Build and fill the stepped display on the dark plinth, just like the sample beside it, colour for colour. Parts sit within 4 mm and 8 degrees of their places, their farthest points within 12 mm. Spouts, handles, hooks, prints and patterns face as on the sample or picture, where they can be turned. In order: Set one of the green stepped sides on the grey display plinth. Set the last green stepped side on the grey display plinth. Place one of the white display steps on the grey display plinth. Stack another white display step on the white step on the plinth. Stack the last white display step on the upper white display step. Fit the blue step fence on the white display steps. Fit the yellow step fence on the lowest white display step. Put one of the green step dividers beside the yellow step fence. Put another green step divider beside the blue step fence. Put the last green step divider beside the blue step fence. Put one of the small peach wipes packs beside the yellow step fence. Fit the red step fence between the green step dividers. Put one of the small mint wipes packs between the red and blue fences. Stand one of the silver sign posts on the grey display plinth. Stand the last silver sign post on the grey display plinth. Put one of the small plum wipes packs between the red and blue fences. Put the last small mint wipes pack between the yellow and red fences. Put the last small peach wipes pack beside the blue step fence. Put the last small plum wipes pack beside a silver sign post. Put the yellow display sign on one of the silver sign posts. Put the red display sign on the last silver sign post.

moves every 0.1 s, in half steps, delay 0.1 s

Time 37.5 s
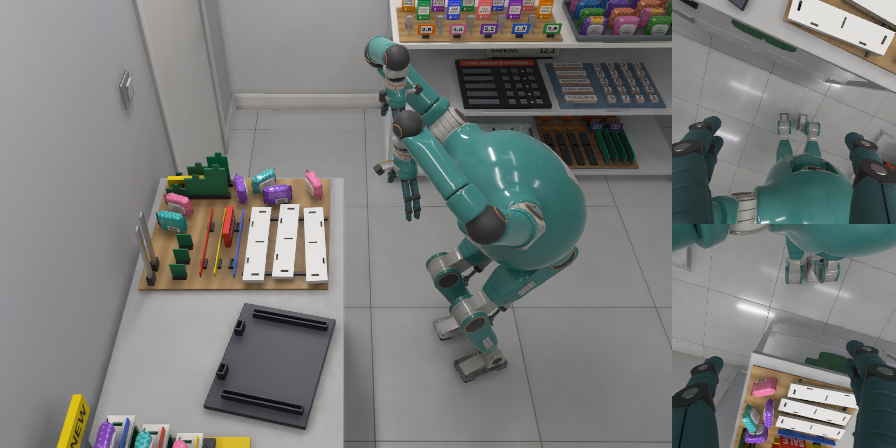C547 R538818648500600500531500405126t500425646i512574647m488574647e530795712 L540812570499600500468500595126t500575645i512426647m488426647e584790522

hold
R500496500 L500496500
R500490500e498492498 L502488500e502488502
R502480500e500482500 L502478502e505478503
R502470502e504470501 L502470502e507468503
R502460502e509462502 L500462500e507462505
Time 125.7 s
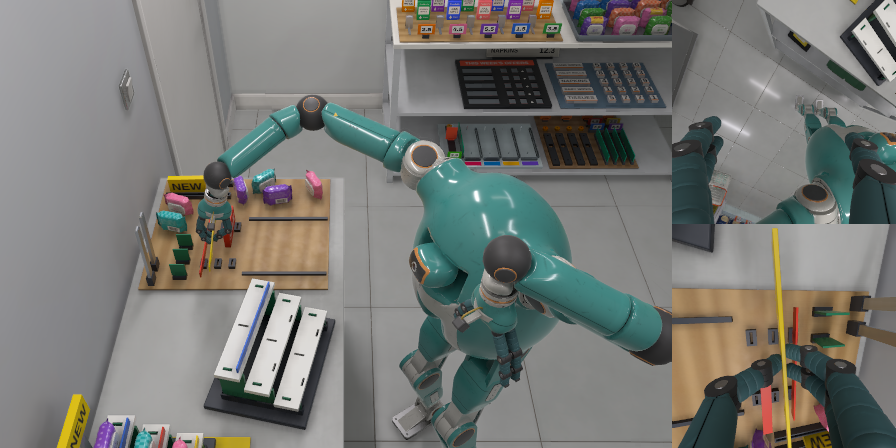C547 R409854569481598499402481494000t500492644i512506646m488507646e482775609 L565756419499600500451500587126t500575645i512426647m488426647e628734407

B476469554
B474466559
B472463562
B471462564
B471462565
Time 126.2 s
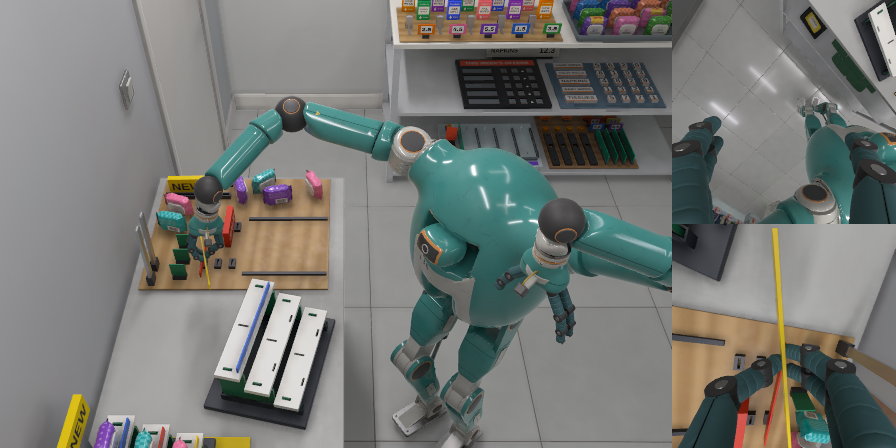C547 R406853553481598494406481473000t500492644i512506646m488507646e468775608 L591756440499600500433499574126t500575645i512426647m488426647e653734440

B471462565
B472462564
B473463562
B474466559
B475469555
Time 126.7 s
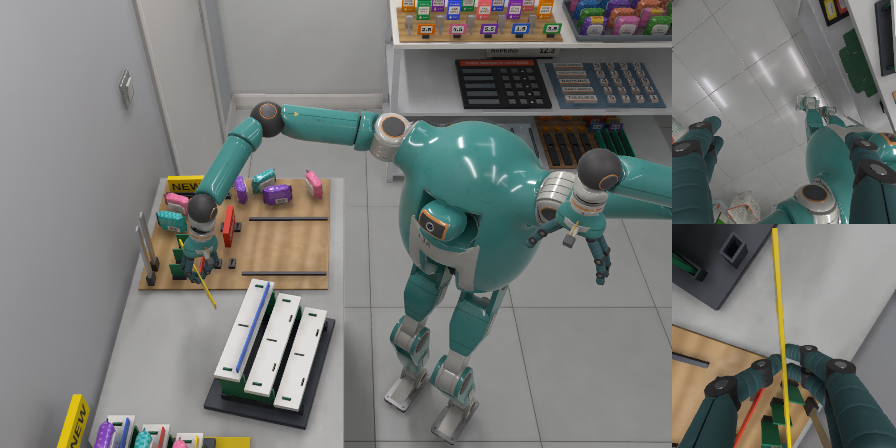C547 R406853534483598490415481451000t500492644i512506646m488507646e452775602 L613756470499600499417500556126t500575645i512426647m488426647e673734486

B477471549
B480475543
B484479537
B487483530
B490488522
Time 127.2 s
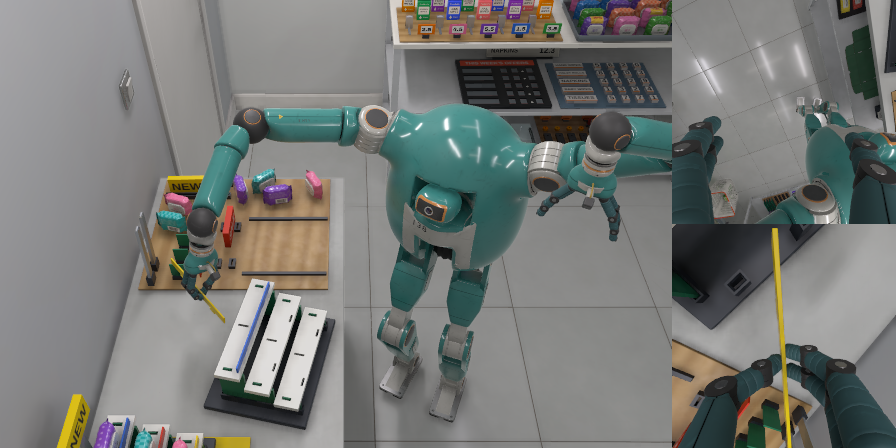C547 R408853521485598487425480437000t500492644i512506646m488507646e442775596 L623755494499600499409500541126t500575645i512426647m488426647e681734522

B493493513
hold
hold
hold
hold
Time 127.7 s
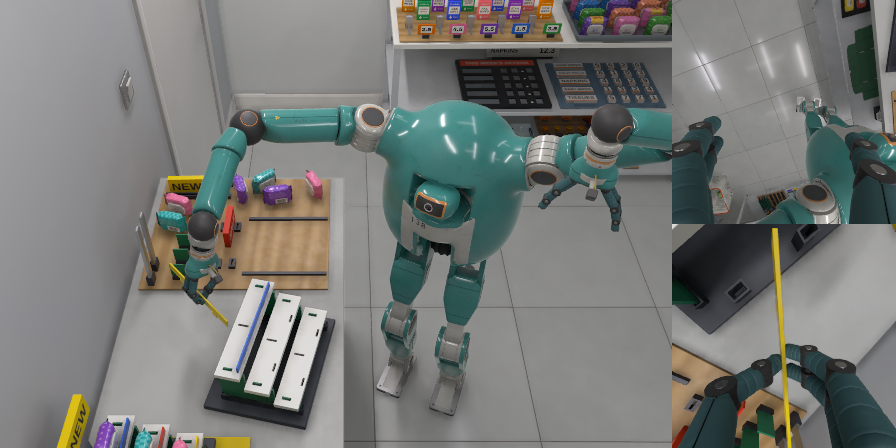C547 R409853518486598487427480435000t500492644i512506646m488507646e440775594 L625756498499600499407500538126t500575645i512426647m488426647e681734530

hold
hold
hold
hold
R500490500
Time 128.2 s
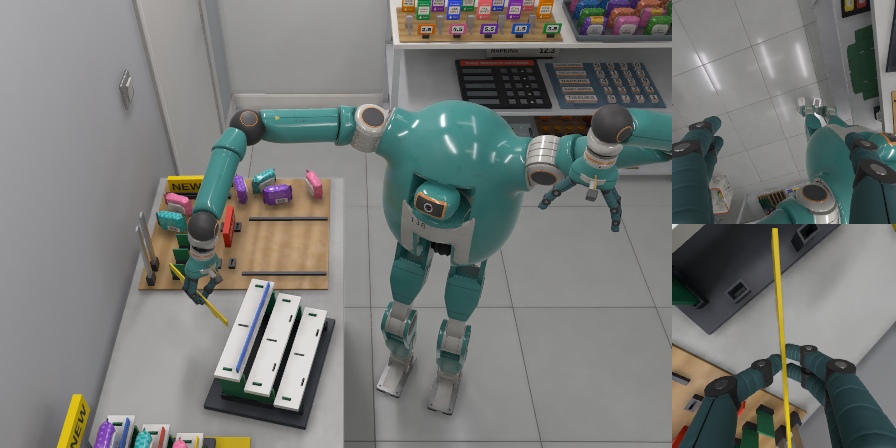C547 R409853518486598487427480435000t500492644i512506646m488507646e440775594 L625756498499600499407500538126t500575645i512426647m488426647e681734530

R500476500
R500456500
R504440499
R519434492500506500500
R536436480502514498500
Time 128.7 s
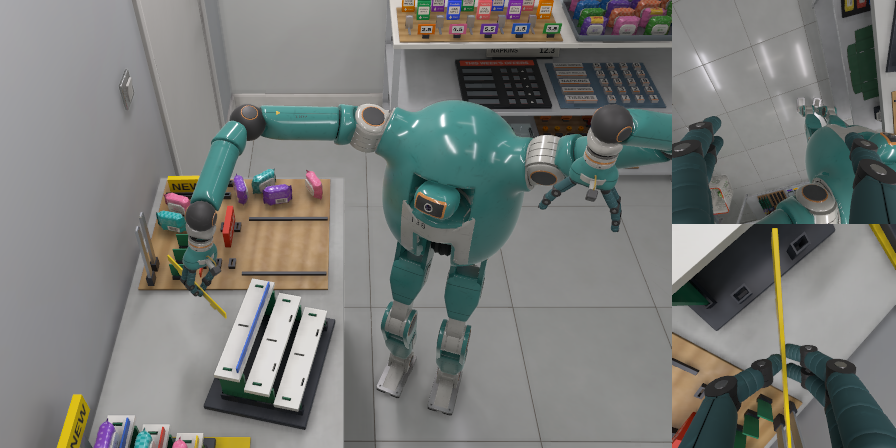C547 R410843518485598487427480435000t500492644i512506646m488507646e440772596 L625756498499600499407500538126t500575645i512426647m488426647e681734530

R562444464502524498500
R583456451502534498500e516476453
R599470441503540497500e523476437
R605478438503542497500
R609492437503542497500
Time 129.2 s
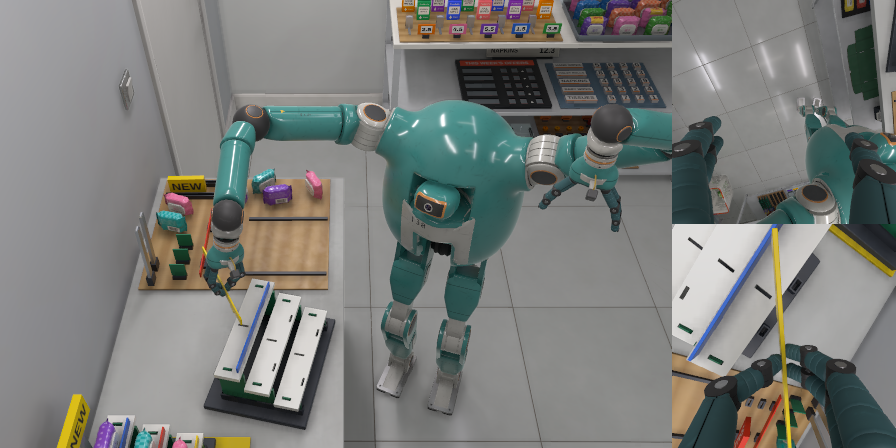C547 R431830506484599493411483458000t500492644i512506646m488507646e444765587 L625756498499600499407500538126t500575645i512426647m488426647e681734531

R608494435501542496500
R607504437501542496500i500476486
R603514440499542496500e546502422
R596536444499540496500e549510426
R587556448499536496500e548524430
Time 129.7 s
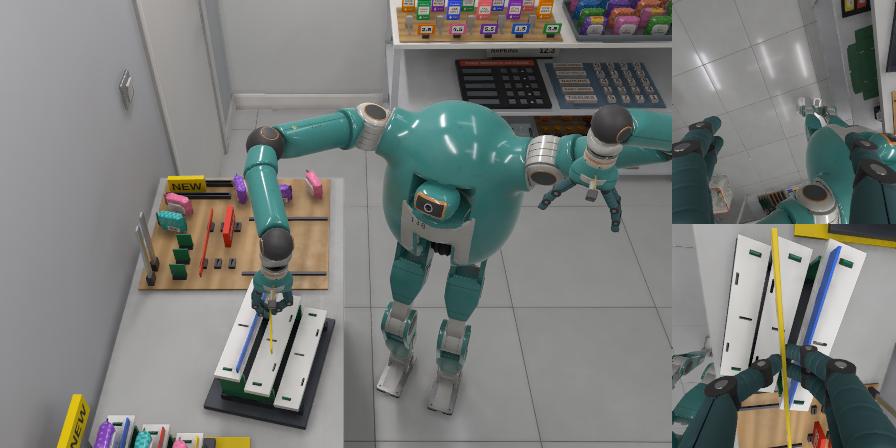C547 R460832489486599499401486496000t500492644i512506646m488507646e454765564 L625756498499600499407500538126t500575645i512426647m488426647e681734530

R576574454500532498500
R565584461500526498500
R549582471500520498500
R531570481500512498500
R514552491498506498500
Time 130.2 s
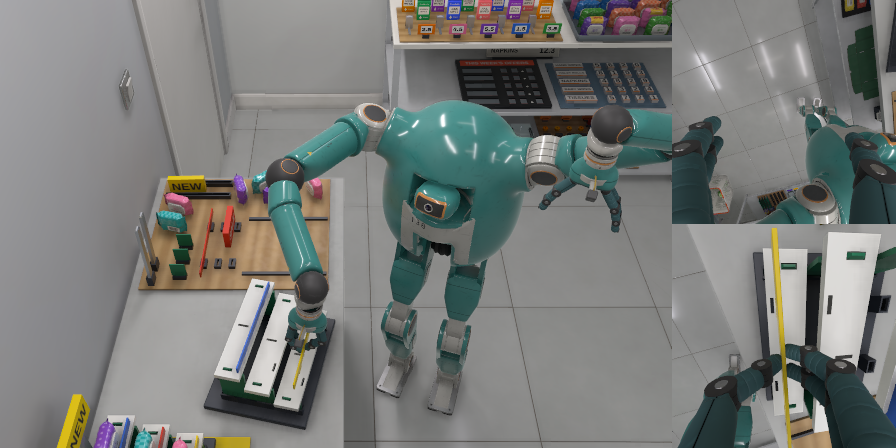C547 R478853478488599503403488521000t500492644i512506646m488507646e467776548 L625756498499600499407500538126t500575645i512426647m488426647e681734530

R503534497498502500500
R500516500
R500504500
hold
hold
R498502502
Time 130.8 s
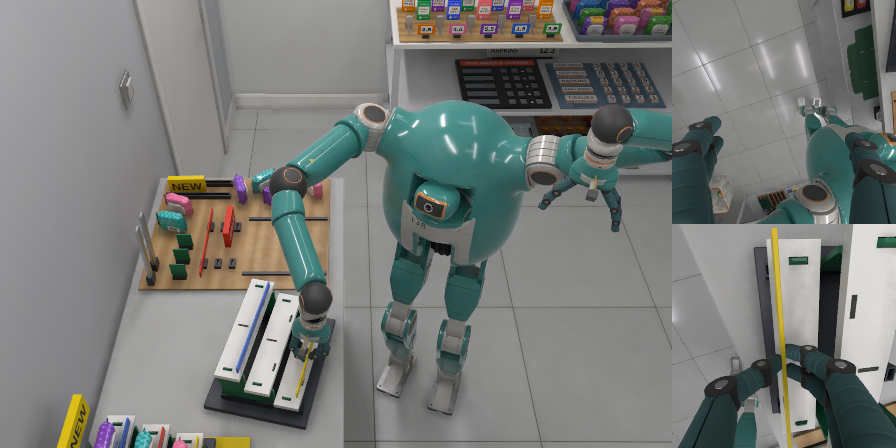C547 R479859478488599503403488523000t500492644i512506646m488507646e468780546 L625756498499600499407500538126t500575645i512426647m488426647e681734530

R499506504500502498500
R498512502
R498516500
R500520500
R500520500
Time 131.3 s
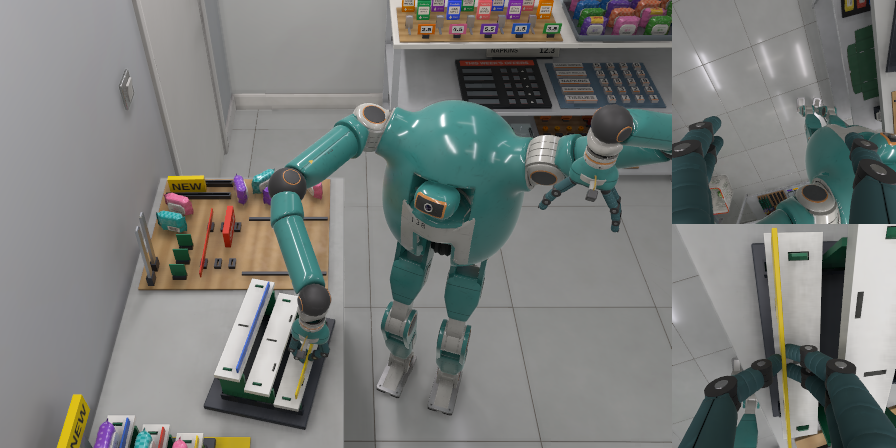C547 R479862478489599503403489524000t500492644i512506646m488507646e468782546 L625756498499600499407500538126t500575645i512426647m488426647e681734530

R500518500e505504495
R500516500
R500508500
hold
hold
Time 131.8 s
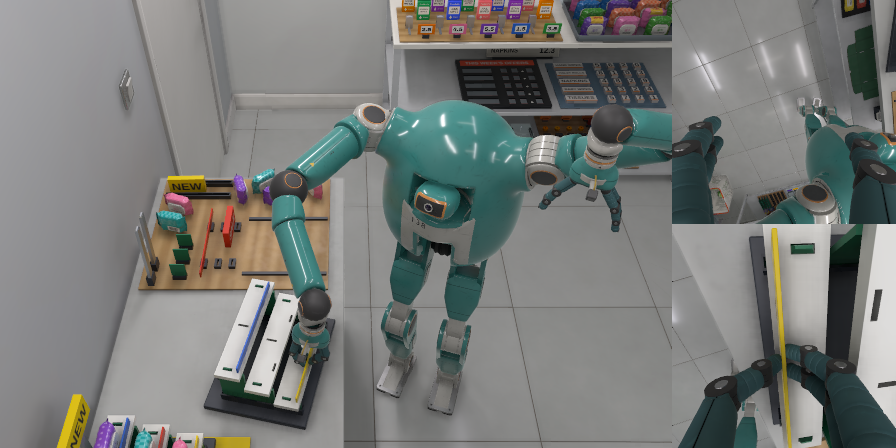C547 R479866478489599503403489524000t500492644i512506646m488507646e468783545 L625756498499600499407500538126t500575645i512426647m488426647e681734531

R500502500t500520489i500481490m500483492
Rt500507497i500493497m500494498
Rt500499500i500501500m500501500
Rt500498500i500502500m500502500
Rt500497500i500503500m500503500
Rt500497500i500504500m500504500
Rt500497500
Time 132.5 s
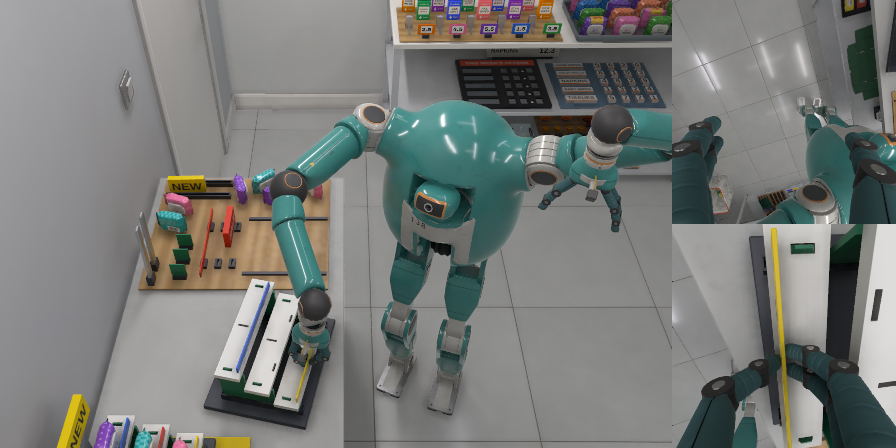C547 R479866478489599503403489524003t500489645i512509647m488509646e468784545 L625756498499600499407500538126t500575645i512426647m488426647e681734530

Ri500504500m500503500
Ri500503500m500502500
Rt500499501m500502500
R500498500
R500490500
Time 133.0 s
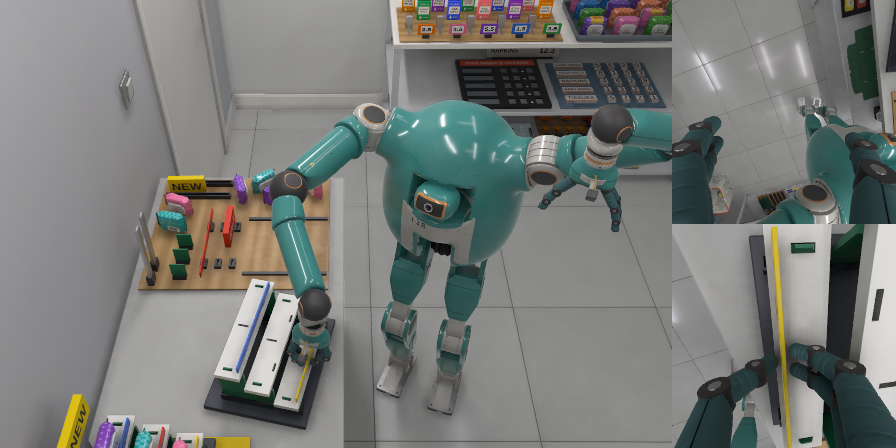C547 R479866478489599503403489524011t500485645i512514647m488513646e468784545 L625756498499600499407500538126t500575645i512426647m488426647e681734530

R500478500
R500460500
R498446502502498500500t500498500i500502500m500502500
R490434512502494500500
R479428523500488500500
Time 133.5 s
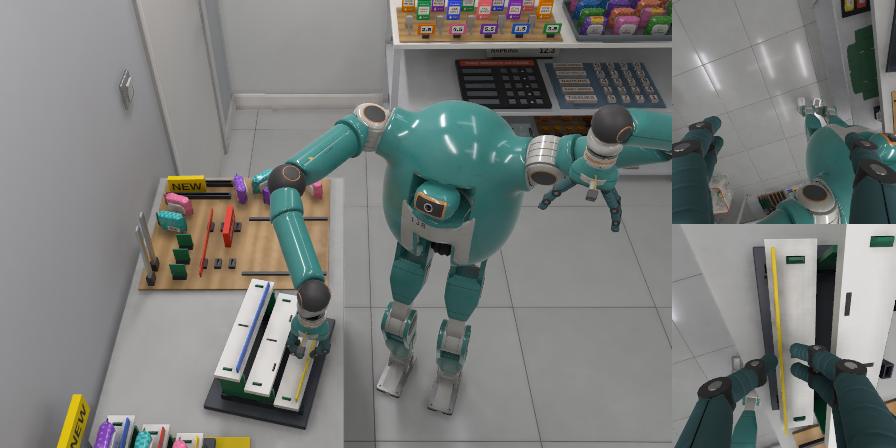C547 R479856479489599503403489522014t500484646i512515647m488515646e467779546 L625756498499600499407500538126t500575645i512426647m488426647e681734530

R460426540500480500500e460450548
R445430555500472500500e451450564
R435440568500464500500
R428450573500460500500
R422468581502458502500
